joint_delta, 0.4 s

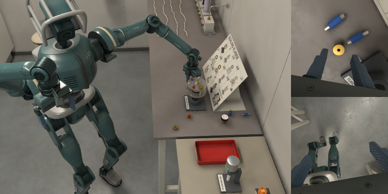R joints -16 140 42 90 -42 101 -148, 388 -278 543, 0 0 -100, 0 -100 0, 110. L joints 69 87 -104 70 -78 56 62, 310 645 57, 0 0 -100, 99 -13 0, 44. Torso joints 431. Base. Camera 1142 -597 1337, -51 51 -69, 73 69 -3

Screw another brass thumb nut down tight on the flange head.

L496497498498503494505500 B500500500
